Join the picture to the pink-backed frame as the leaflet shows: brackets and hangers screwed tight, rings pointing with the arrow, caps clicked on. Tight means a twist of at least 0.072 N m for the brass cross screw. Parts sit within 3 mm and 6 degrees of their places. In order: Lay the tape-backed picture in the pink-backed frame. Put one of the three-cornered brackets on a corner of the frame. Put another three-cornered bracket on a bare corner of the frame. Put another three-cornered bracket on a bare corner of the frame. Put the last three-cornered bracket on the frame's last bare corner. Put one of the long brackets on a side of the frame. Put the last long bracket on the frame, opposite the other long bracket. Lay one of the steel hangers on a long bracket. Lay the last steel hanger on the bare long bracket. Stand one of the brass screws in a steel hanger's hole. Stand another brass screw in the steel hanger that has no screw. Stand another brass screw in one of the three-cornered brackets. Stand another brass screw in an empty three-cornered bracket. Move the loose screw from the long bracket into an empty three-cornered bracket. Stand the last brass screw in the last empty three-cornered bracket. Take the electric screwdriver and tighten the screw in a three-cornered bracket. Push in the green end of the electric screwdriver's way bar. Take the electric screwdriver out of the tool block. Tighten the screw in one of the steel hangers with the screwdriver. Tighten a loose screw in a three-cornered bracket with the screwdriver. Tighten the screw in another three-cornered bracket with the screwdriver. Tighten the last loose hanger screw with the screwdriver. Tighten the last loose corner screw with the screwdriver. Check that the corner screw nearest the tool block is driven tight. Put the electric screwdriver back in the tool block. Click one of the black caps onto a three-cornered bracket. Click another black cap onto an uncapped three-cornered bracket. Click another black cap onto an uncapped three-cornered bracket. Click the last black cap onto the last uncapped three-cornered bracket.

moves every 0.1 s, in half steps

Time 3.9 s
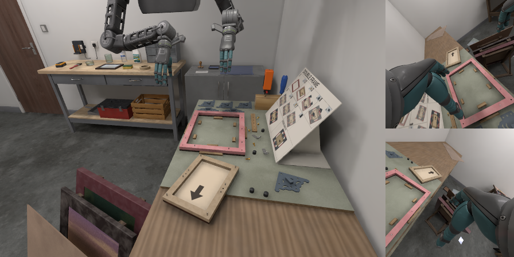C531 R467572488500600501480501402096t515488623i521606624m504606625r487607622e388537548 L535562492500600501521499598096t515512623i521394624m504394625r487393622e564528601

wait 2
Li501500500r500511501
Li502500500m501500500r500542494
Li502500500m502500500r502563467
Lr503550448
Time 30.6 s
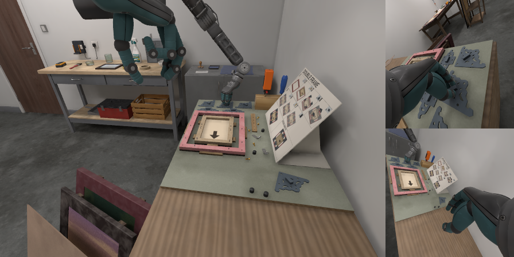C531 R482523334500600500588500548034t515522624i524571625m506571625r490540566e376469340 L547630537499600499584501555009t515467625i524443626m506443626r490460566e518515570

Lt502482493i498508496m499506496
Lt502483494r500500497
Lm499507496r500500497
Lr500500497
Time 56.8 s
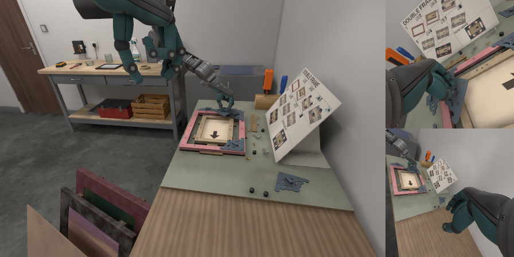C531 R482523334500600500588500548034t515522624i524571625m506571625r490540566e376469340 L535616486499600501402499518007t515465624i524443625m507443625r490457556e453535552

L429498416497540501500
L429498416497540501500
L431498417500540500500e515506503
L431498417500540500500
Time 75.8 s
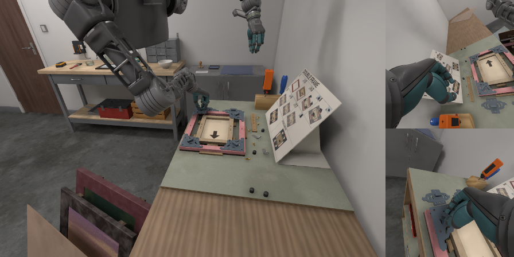C531 R505620502500600500584500554007t515536624i524558625m506558625r490542557e468560399 L572549512500600500486500599025t515473624i523434626m506433626r490460566e519431553

hold
hold
hold
hold
R501502498e493504500
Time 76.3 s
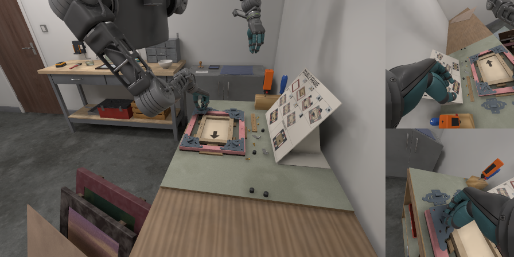C531 R506620502500600500584500554007t515536624i524558625m506558625r490542557e468561399 L572549512500600500486500599025t515473624i523434626m506433626r490460566e519431553

R500506500e484510499
R498510499503498499500e478512500
R498510499e479512498
R498510499e480512501
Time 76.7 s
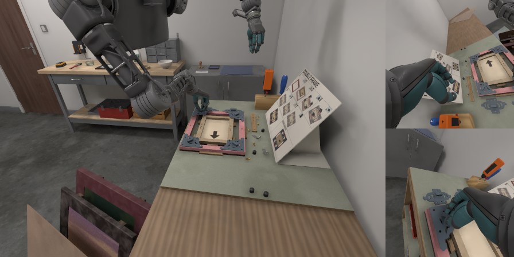C531 R505622502500600501583499555007t515536624i524558625m506558625r490542557e464563399 L572549512500600500486500599025t515473624i523434626m506433626r490460566e519431553

R500510500e481512504
R500510500e479510505
R500512500e479510505
R500510500e479510505
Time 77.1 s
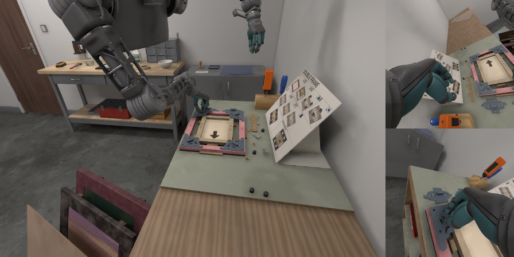C531 R505624502500600501583499555007t515536624i524558625m506558625r490542557e460565400 L572549512500600500486500599025t515473624i523434626m506433626r490460566e519431553

R500508500e482510505
Re489506502
R500502500
R500500500
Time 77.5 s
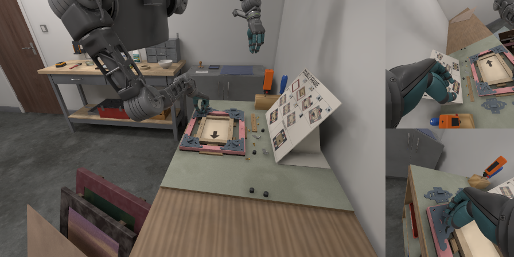C531 R505625502500600501583499555007t515536624i524558625m506558625r490542557e457566401 L572549512500600500486500599025t515473624i523434626m506433626r490460566e519431552

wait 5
Rt500509497i499495498m500496498
Rt500501500i500499500m500499500
Rt500498500i500502500m500502500
Rt500496500i500504500m500504500
Rt500492500i500508500m500508500r500499502
Rt500491500r500499505
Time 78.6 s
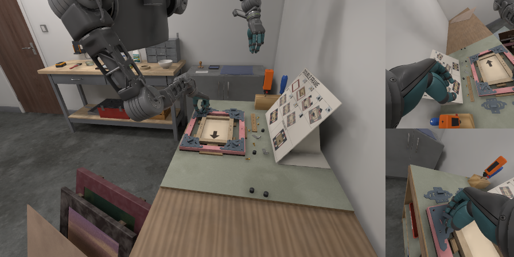C531 R505625502500600501583499555019t515530624i524565625m507565625r490542558e458566401 L572549512500600500486500599025t515473624i523434626m506433626r490460566e519431552

Rt500492500i500504500m500504500r500499505
Rr500499506
Rr500499505
hold
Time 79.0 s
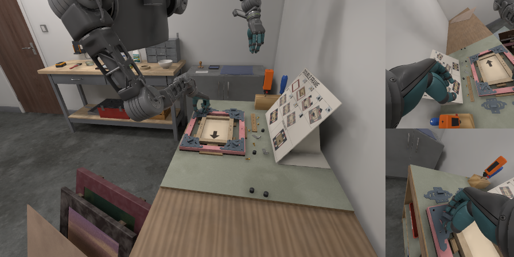C531 R505625502500600501583499555027t515525624i524567625m507567625r490540565e458566401 L572549512500600500486500599025t515473624i523434626m506433626r490460566e519431552

hold
Rt501500500
R500494500t501501500
R500484500e484506502
R500472500t500502500e479508503
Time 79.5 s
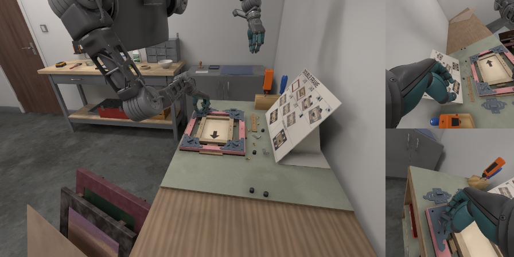C531 R506623502500600501583499555026t515525624i524567625m507567625r490540566e457567401 L572549512500600500486500599025t515473624i523434626m506433626r490460566e519431552

R498464499e487506501
R501466498
R501482498
hold
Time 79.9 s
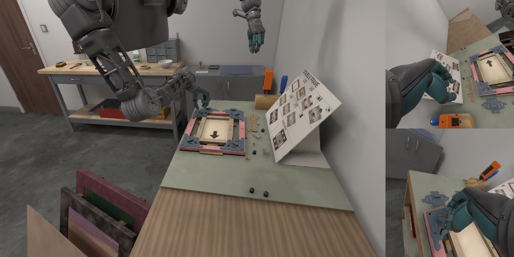C531 R505618502500600501583499555025t515527624i524567625m507567625r490540566e455567401 L572549512500600500486500599025t515473624i523434626m506433626r490460566e519431552

hold
hold
hold
B500501504
B499505516
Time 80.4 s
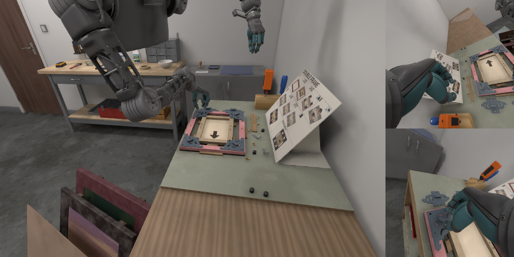C531 R505618502500600501583499556025t515527624i524567625m507567625r490540566e455567401 L572549513500600500485500599025t515473624i523434626m506433626r490460566e519431553

B497512534
B495518551
B495522561
B496522564
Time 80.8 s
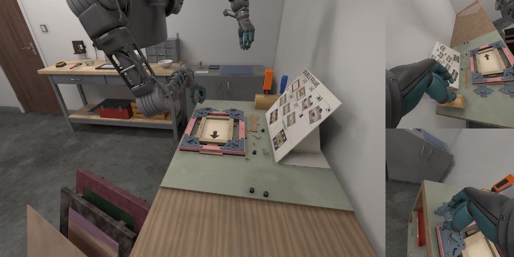C531 R501618519500600501574499567025t515527624i524567625m507567625r490540566e465567410 L565549539500600500470500596025t515473624i523434626m506433626r490460566e508431568

B497520558
R500500500 B499516545
B500509527
hold
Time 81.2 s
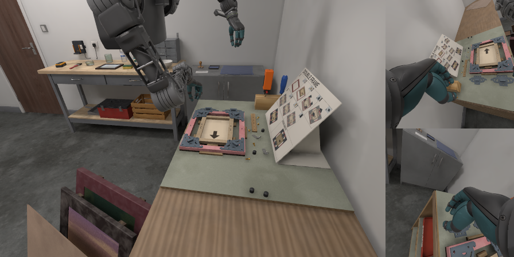C531 R497617531500600501566499575025t515527624i524567625m507567625r490540566e475567420 L558549559500600500460500592025t515473624i523434626m506433626r490460566e496431583

hold
hold
hold
hold
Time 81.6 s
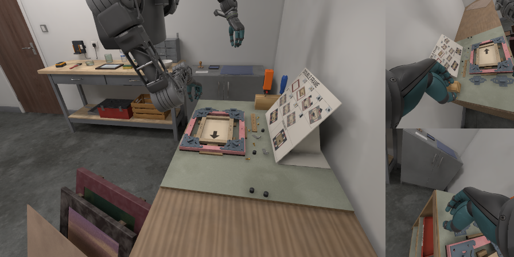C531 R496618530500600501566499575025t515527624i524567625m507567625r490540566e475567420 L558549557500600500460500592025t515473624i523434626m506433626r490460566e496431583

hold
hold
R514492497500492500500
R529486493500484500500
R548488487500476500500
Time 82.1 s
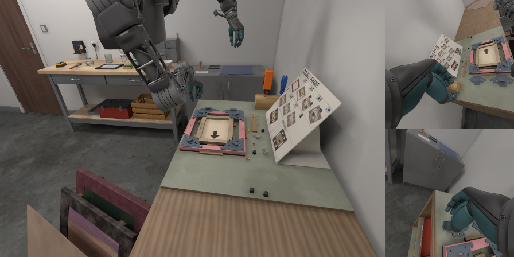C531 R499616530500600501562499579025t515527624i524567625m507567625r490540566e477566418 L558549558500600500460500592025t515473624i523434626m506433626r490460566e496431583

R553494485500470500500
R556500485499466502500
R558506486499464502500
R554516488500466500500
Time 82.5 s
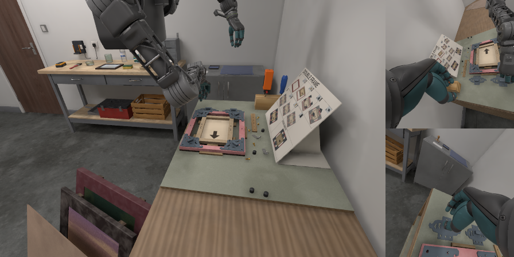C531 R510616527499600500542500591025t515527624i524567625m507567625r490540566e489560414 L558549558500600500460500592025t515473624i523434626m506433626r490460566e496431583

R548524487500468500500
R536528490500472500500
R528528495500478500500
R514520497500488500500
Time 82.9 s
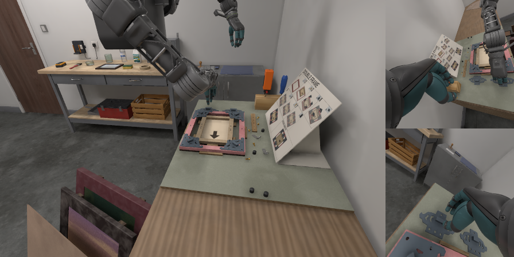C531 R519622525500600500523500597025t515527624i524567625m507567625r490540566e496554414 L558549557500600500460500592025t515473624i523434626m506433626r490460566e496431583

hold
hold
R500500500500500500500
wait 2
R494510501
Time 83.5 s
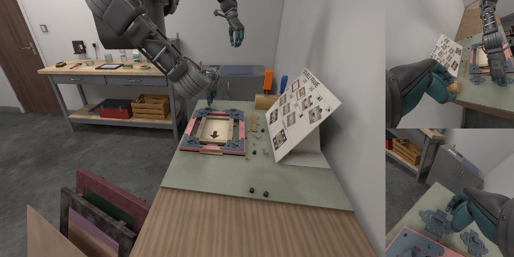C531 R519623524500600500521500598025t515527624i524567625m507567625r490540566e497554415 L558549558500600500460500592025t515473624i523434626m506433626r490460566e496431583

R489520502
R489528502
R492528502e476520508
R494526501e470522509
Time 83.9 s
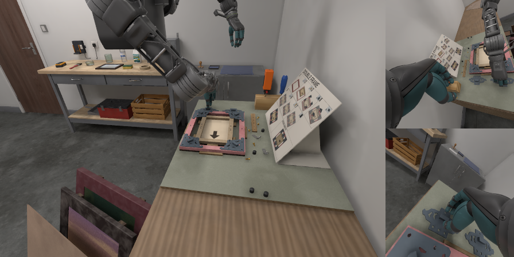C531 R518628525500600500521500598025t515527624i524567625m507567625r490540566e494556416 L558549558500600500460500592025t515473624i523434626m506433626r490460566e496431583

R496520502e476518508
R502510501e489508505
Re497504501
hold
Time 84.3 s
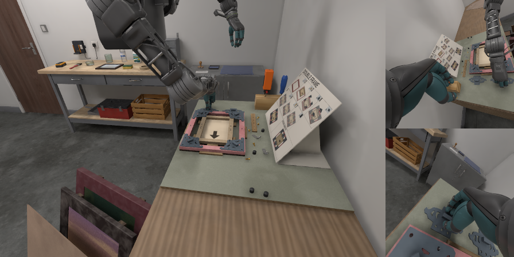C531 R517630525500600500521500598025t515527624i524567625m507567625r490540566e491558417 L558549558500600500460500592025t515473624i523434626m506433626r490460566e496431583

hold
Rt500504500i500495500m500495500
hold
Ri500495500m500495500
Rt500503500i500495500m500495500
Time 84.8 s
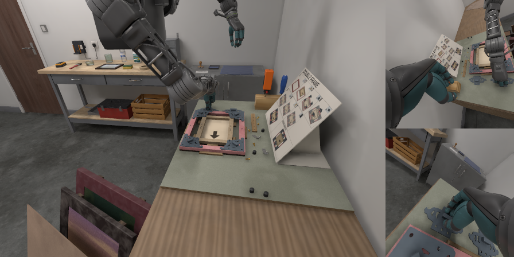C531 R517630525500600500521500598017t516530624i524562625m507562625r490540566e491559417 L558549558500600500460500592025t515473624i523434626m506433626r490460566e496431583

Rt499503500i500495500m500495500
Rt499503500i500494500m500495500
Rt500503500i500494500m500494500
Rt501500500i499499500m500499500
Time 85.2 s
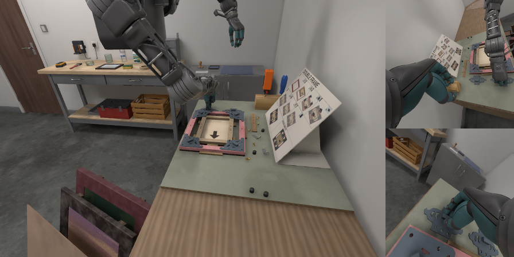C531 R517630525500600500521500598009t515532624i524556626m507557626r490540566e491559417 L558549558500600500460500592025t515473624i523434626m506433626r490460566e496431583

Rt501507498i499497498m499497498r500500499
Rt501514495i498495497m499495496r500500497
Rt501518494i498492497m499493496
Rt501516495r500500497
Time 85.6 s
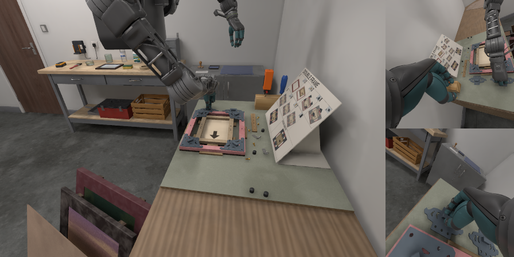C531 R517630525500600500521500598007t515534624i523556625m506556625r490540563e491559417 L558549558500600500460500592025t515473624i523434626m506433626r490460566e496431583

Rm500493497r500500497
hold
Rr500500497
R500498500
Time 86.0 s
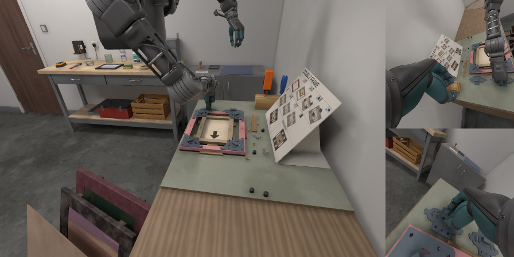C531 R517630525500600500521500598007t515534624i523556625m507556625r490540560e491559417 L558549558500600500460500592025t515473624i523434626m506433626r490460566e496431583

R500488500r500501497
R501474498
R505460489500504500500
R509452480500512500500r500501499
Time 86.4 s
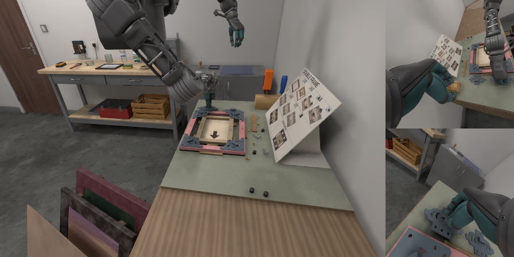C531 R518625524500600500522500598007t515534624i523556625m507556625r490541557e492558415 L558549558500600500460500592025t515473624i523434626m506433626r490460566e496431583

R516454465500522500500
R520462456500532500500
R523472448500536500500r500501499
R524480446500538500500
